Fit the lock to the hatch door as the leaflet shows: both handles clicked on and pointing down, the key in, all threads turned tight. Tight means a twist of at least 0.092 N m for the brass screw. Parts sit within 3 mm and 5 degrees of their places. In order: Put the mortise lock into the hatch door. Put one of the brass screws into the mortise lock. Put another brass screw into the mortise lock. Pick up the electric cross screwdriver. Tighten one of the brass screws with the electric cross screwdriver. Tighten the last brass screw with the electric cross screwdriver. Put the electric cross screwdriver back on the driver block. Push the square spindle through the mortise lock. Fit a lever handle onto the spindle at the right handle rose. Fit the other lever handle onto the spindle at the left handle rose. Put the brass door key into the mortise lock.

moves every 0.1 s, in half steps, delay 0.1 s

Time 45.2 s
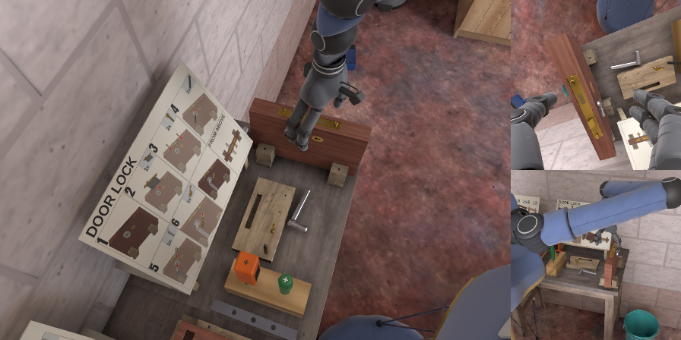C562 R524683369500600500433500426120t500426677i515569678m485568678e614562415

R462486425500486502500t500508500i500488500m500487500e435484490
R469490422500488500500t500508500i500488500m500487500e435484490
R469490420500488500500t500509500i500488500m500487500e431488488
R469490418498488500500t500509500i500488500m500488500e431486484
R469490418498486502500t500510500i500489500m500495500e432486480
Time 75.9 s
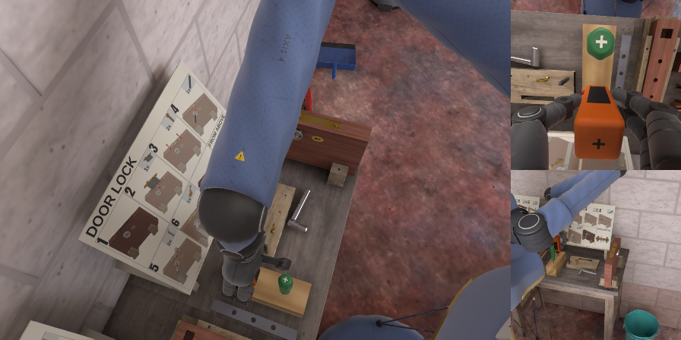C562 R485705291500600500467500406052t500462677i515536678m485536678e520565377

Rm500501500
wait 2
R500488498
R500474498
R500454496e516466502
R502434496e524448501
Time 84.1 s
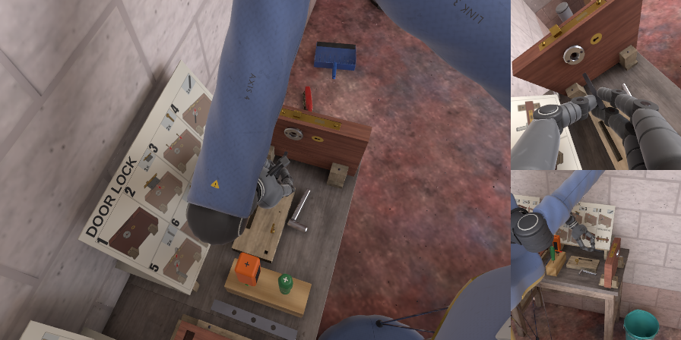C562 R501703351530573562559537428000t500491675i515511678m485503676e504555353

R509508527513500495500e468492444
R506506517e484494466
Re494498485
R502498500
hold
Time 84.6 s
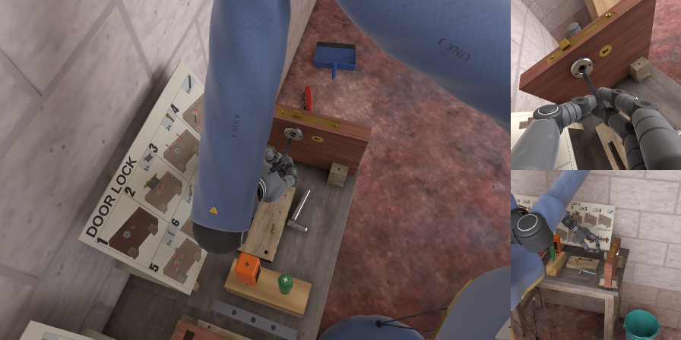C562 R503705357532567567560541431000t500491675i515511678m485503676e500553345

hold
R500498498e495498489
R502498500e492492479
R505498505502500498500
R507498511
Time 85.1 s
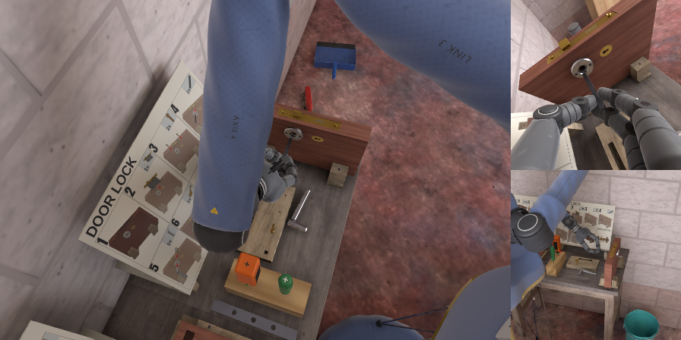C562 R503705357532566568560541432000t500491675i515511678m485503676e499552342

R508500515
R510498519
R510498519502500500500
R508496519
R506496517
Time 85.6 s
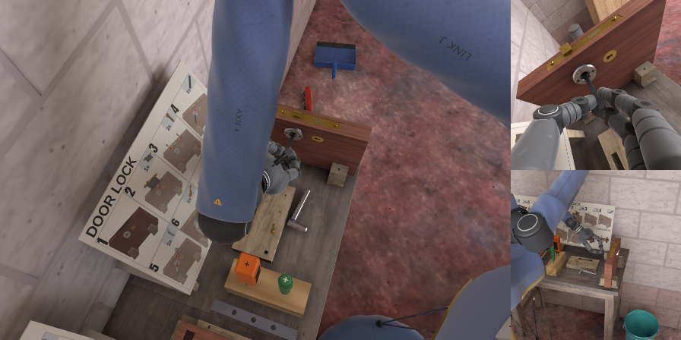C562 R506705363532566568560541432000t500491675i515511678m485503676e501552346

R506496515e511508525
R507498513e513512530
R507498513t500509496i500487494e511510525
R507498513e510508519
R505496511e508508517
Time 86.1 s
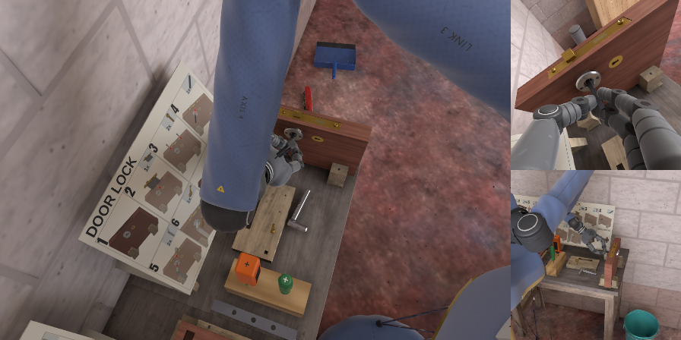C562 R507705367532566568560541432000t500491675i515511678m485503676e504553352

R503498506
R502498504
R502498500
hold
hold
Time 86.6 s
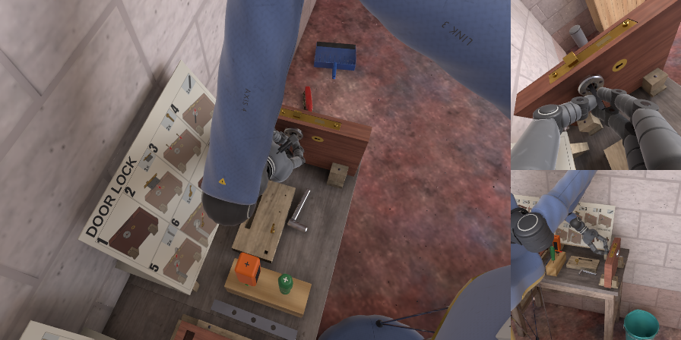C562 R508705369532565568560541432000t500491675i515511678m485503676e505553353

Rt500507497i500490496m500497499
Rt500502499i500497499m500499500
Rt500499500i500501500m500501500
Rt500498500i500502500m500502500
Rt500497500i500503500m500504500
Rt500496500i500504500m500505500
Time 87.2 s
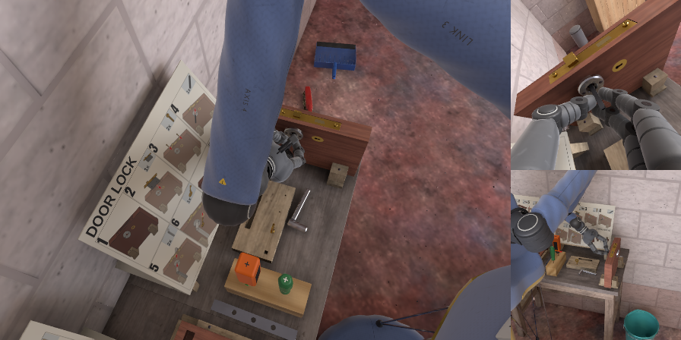C562 R508705369532565568560542432000t500489676i515513678m485505676e505553353

Rt500493500i500505499m500509501
Rt500495501i500504500m500509502
Rt500496501i500501500m500507502
Rm500504501
hold
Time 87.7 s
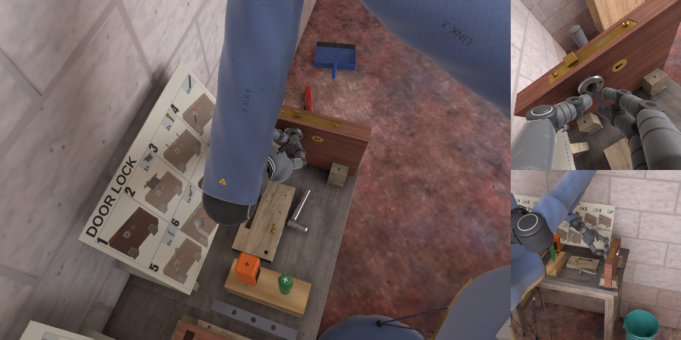C562 R508705369532565568560542432013t500482676i515518678m485516678e505553353

R499498492m500502500
R496498485
R491498475e485500476
R488498468e480496465
R482496468e480500465
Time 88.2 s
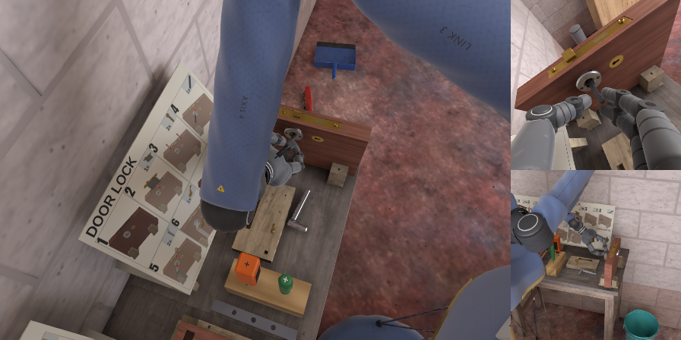C562 R506706365532565569560542432014t500481677i515518678m485518678e502553348

R479496473
R481496490
R485496504
R494496515
R504496521
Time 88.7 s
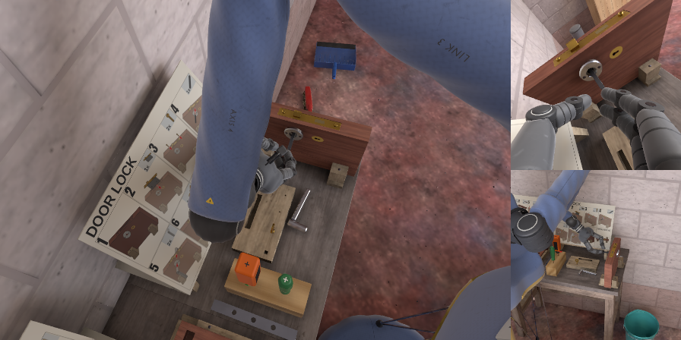C562 R502705364532565568560541432014t500481677i515518678m485518678e500553346

R507494523
R509494523e517506530
R508496519e515508530
R507496513e510508521
R503496506e505506513
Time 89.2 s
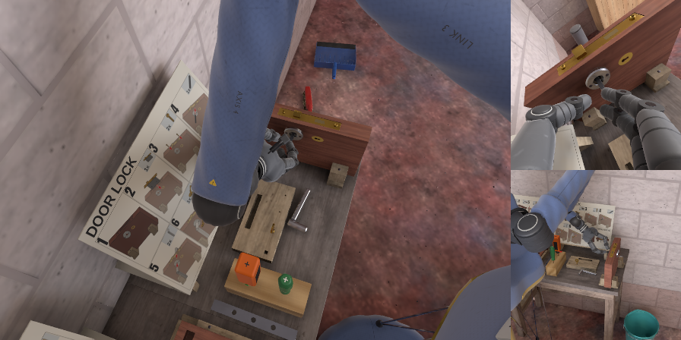C562 R504705370532565568560541432014t500481677i515518678m485518678e504553352

Re503506508
hold
R500496498
hold
hold
R499496492
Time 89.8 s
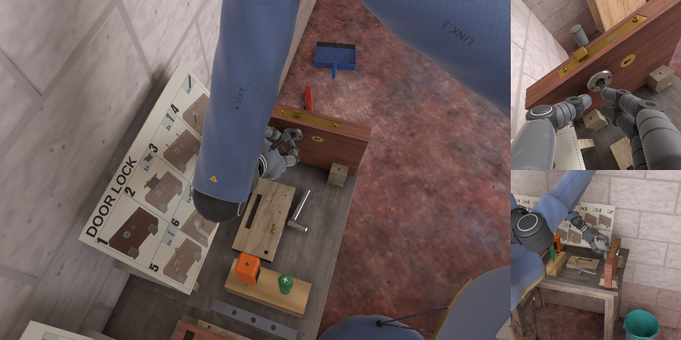C562 R504705371532565568560542432014t500481677i515518678m485518678e505553353

R498492484500502500500
R496488467498504504500e491484473
R496488451495506507500t500495500i500504500m500504500e492468463
R503494440492514517500t500493500i500506500m500506500e511472495
R516506433485522528500i500506500m500506500e536482540
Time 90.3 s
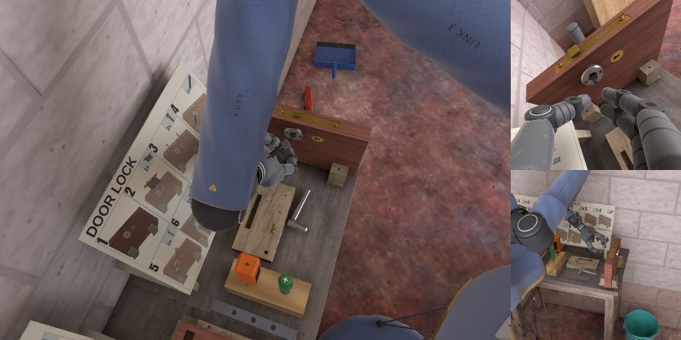C562 R503703361532570564553543427021t500477677i515521678m485521678e504547348

R523520440477530538500
R528528447473536541500
R525526455469542541500
R519518460467544540500
R517512458465544538500e623514621
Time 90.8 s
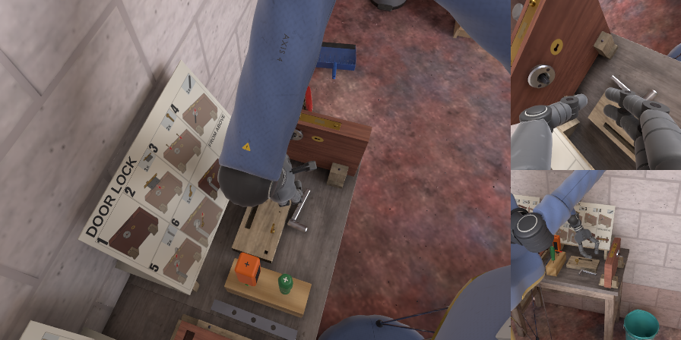C562 R509709348521589540515537408027t500474677i515524678m485524678e519546367

R518508450466546534500e622520611
R519510440466544530500e615534602
R522516436467540524500e606554593
R519530444474532519500e588590589
R513546457480522512500e576626587
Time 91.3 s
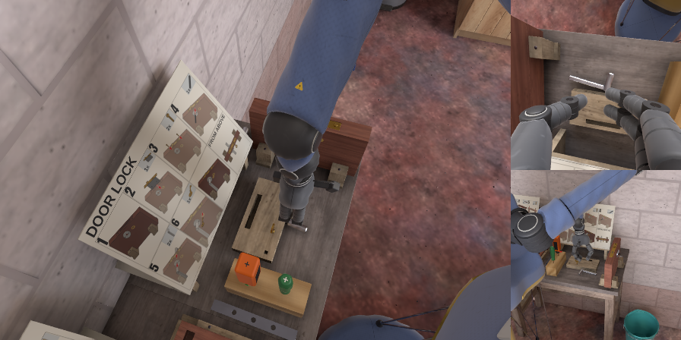C562 R514715331503600505468506405027t500474677i515524678m485524678e550558397

R507556477489512507500e558636571
R503556490e539624549
R503540494e525584529
R503524494e513542514
R500510496e507512507
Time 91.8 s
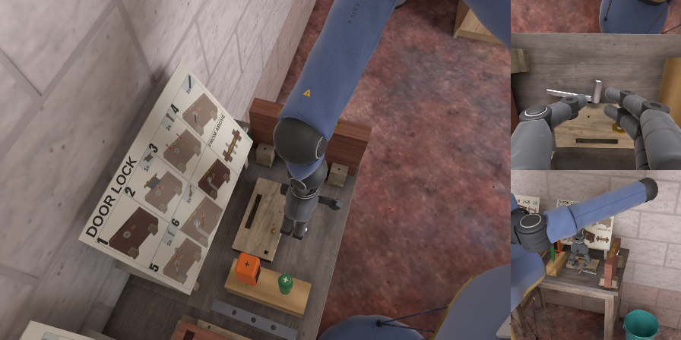C562 R515727328500600500463500407027t500474677i515524678m485524678e557584408

hold
R500498498500500500500
hold
R500498498
R500502496e511520507
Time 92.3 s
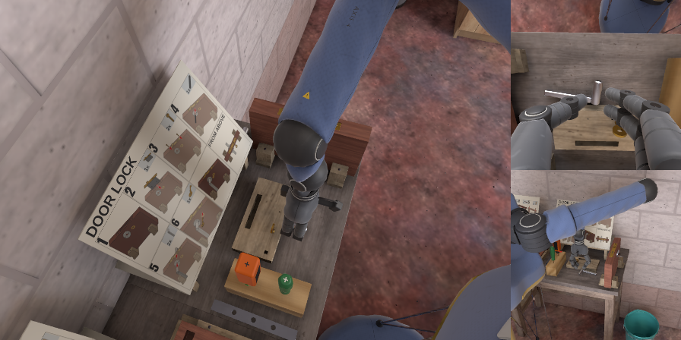C562 R515728328500600500463500407027t500474677i515524678m485524678e557584408

R500508496e517536512
R500518496e518548514
R500524496e515544512
R502528496500502500500e509538507
R502528496e502528502
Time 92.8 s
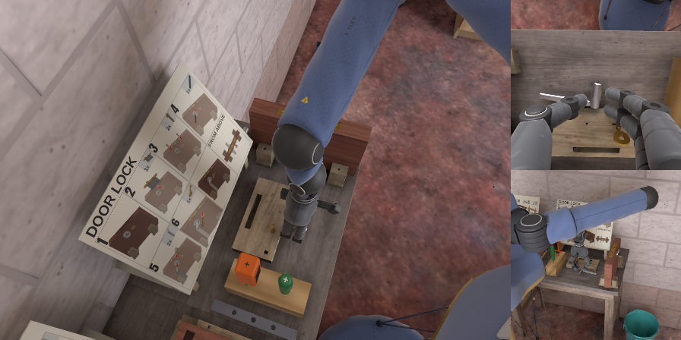C562 R515734328500600500462500407027t500474677i515524678m485524678e559594410

R500524496
R500520498
R500514498
R500506498
hold
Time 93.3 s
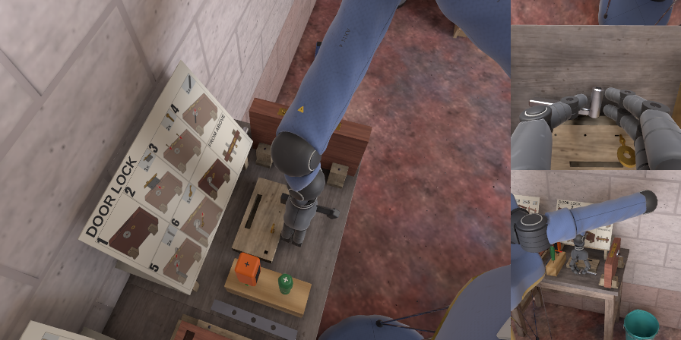C562 R515739328500600500462500407027t500474677i515524678m485524678e558598409

hold
Rt500505500i500495500m500496500
hold
Rt500505500m500496500
Rt500505500i500501500m500495500
Rt500501500
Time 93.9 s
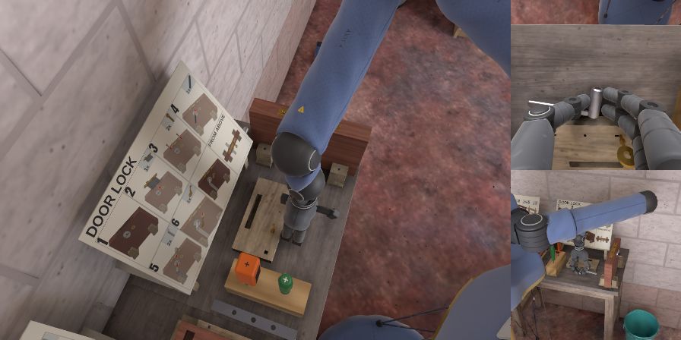C562 R515739328500600500462500407019t500479677i515521678m485520678e558598409

Rt500499500m500495500
Rt500502500i500499500m500499500
Rt500510497i500493498m500495498
Rt500518493i500487496m500489496
Rt500522490i500484494m500484493
Ri500484494
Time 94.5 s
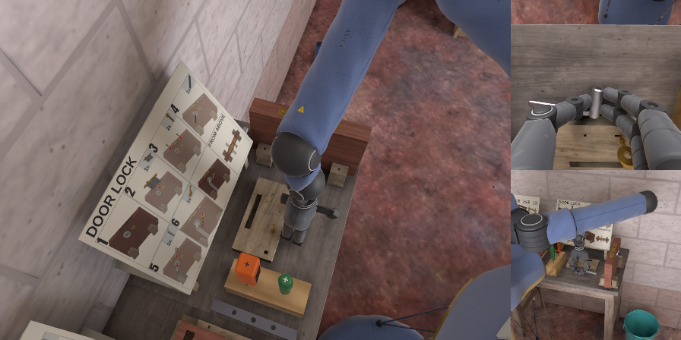C562 R515739328500600500462500407014t500483676i515520678m485517678e558598409

Ri500484494m500483493
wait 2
R500492498
R500484498
R500466496
R500448496
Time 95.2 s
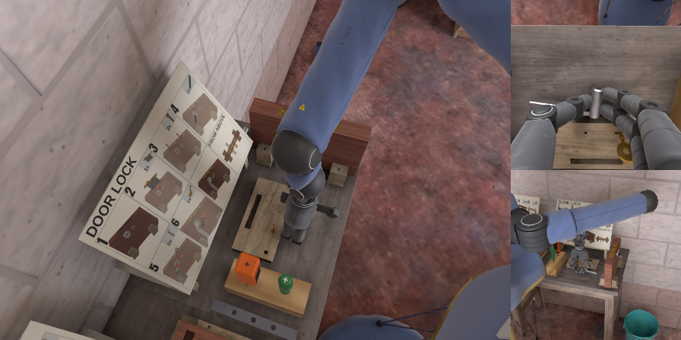C562 R515737328500600500462500408013t500483676i515520678m485517678e559597410

R500430500500504500500e518446502
R499418506500508500500e530436505
R498410514500516500500e538434504
R497408526500526498500e549432508
R494404536500536498500e558434507
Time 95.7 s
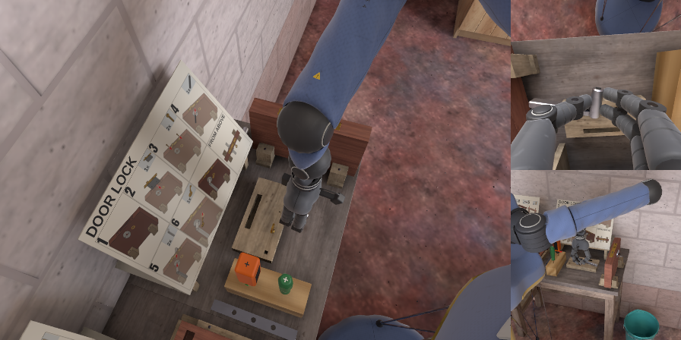C562 R514714332499600500451500413013t500483676i515520678m485517678e567578411

R491404541500542498500e566438508
R493404543500546500500e570442506
R497408546500548500500e572448504
R510422552500548498500e580462507
R524436557500552498500e589476510
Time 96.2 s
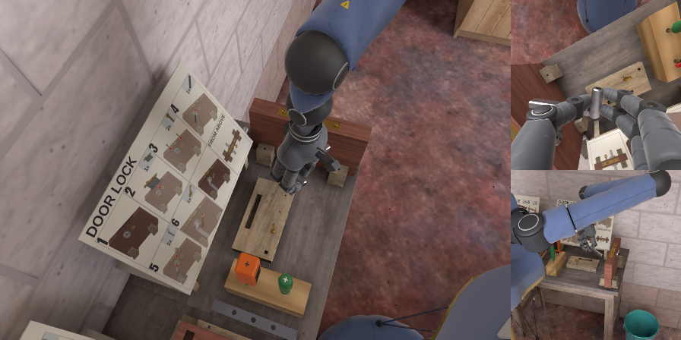C562 R513691343499600500422499438013t500483676i515520678m485517678e582565412

R540452567500554498500e605492514
R554464573502558500500e617504516
R564474574502558498500e619514514
R566476574500558498500e620518508
R568480568500554498500e617522502
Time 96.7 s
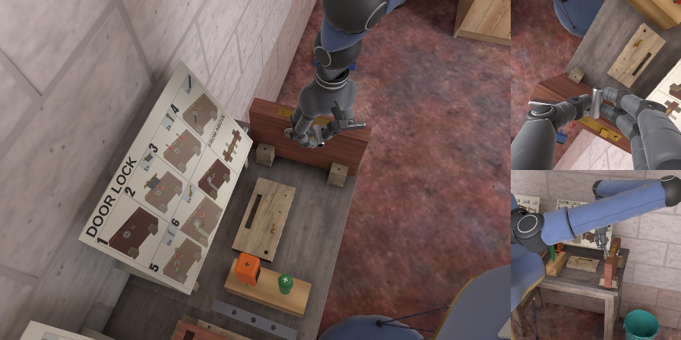C562 R527681363500600499401500486013t500483676i515520678m485517678e611563415

R569484561502550498500e611526499
R568496540502538498500e595532497
R562510521502524498500e577534497
R546524503502512498500e547528497
R531530496
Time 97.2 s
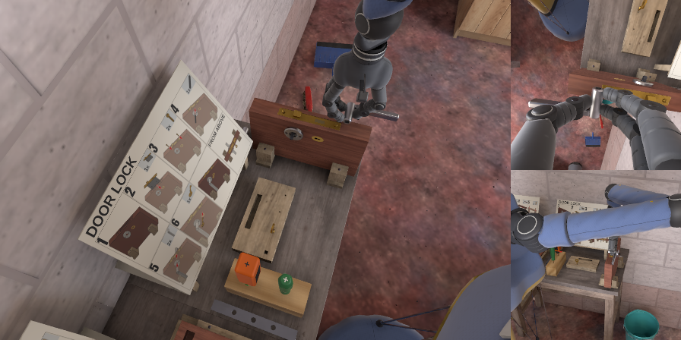C562 R545681375500600499402500522013t500483676i515520678m485517678e639570415

R513524493
R504516496
R500508496
hold
hold
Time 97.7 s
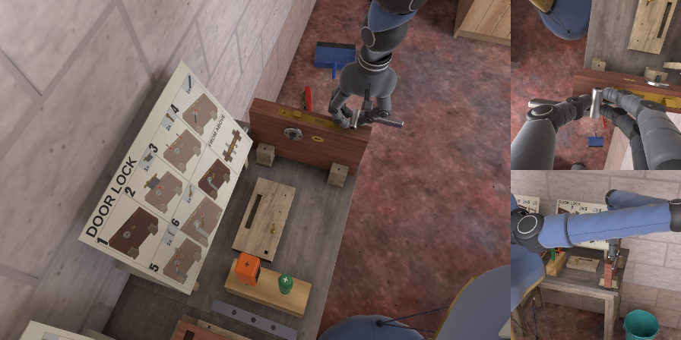C562 R547687375500600500403500523013t500483676i515520678m485517678e642573415

hold
R500498496t500517493i500487496m500486495
R500500496t500515494i500488496m500488495
R499504494500500498500t500513495i500490497m500489496
R499506492500502498500t500512495i500491497m500490496
R499504492
